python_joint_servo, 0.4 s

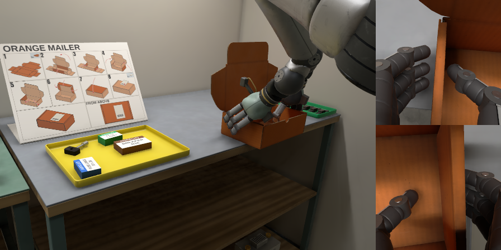R joints 108 25 -123 93 -60 -2 -127, 632 -165 26, 30 -5 -95, 24 -96 12, 51, tips 0 -35 145, 23 34 146, 0 34 146, -23 33 146. L joints 115 0 -130 107 -67 -25 -59, 599 63 50, 67 18 -72, 25 -97 0, 21, tips 0 20 145, 23 -18 147, 0 -18 147, -23 -18 146. Torso joints 681. Base. Camera -157 633 367, 83 -44 -33, -45 -89 5
right.servo_j([1.892, 0.436, -2.144, 1.630, -1.050, -0.034, -2.220])
right.gripper.move(0.051)
right.move_thumb(0.000, -0.035, 0.145)
right.move_index(0.023, 0.034, 0.146)
right.move_middle(0.000, 0.034, 0.146)
right.move_ring(-0.023, 0.033, 0.146)
left.servo_j([2.000, 0.001, -2.264, 1.870, -1.173, -0.442, -1.038])
left.gripper.move(0.021)
left.move_thumb(0.000, 0.020, 0.145)
left.move_index(0.023, -0.018, 0.147)
left.move_middle(0.000, -0.018, 0.147)
left.move_ring(-0.023, -0.018, 0.146)
torso.move(0.681)
base.move(0.000, 0.000, 0.000)

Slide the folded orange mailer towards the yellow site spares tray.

right.servo_j([1.874, 0.412, -2.161, 1.616, -1.055, -0.052, -2.215])
right.gripper.move(0.060)
right.move_thumb(0.000, -0.043, 0.146)
right.move_ring(-0.023, 0.034, 0.146)
left.servo_j([1.948, -0.071, -2.319, 1.845, -1.229, -0.587, -0.938])
left.gripper.move(0.012)
left.move_thumb(0.000, 0.015, 0.145)
left.move_index(0.023, -0.014, 0.146)
left.move_middle(0.000, -0.013, 0.146)
left.move_ring(-0.023, -0.014, 0.146)
torso.move(0.680)
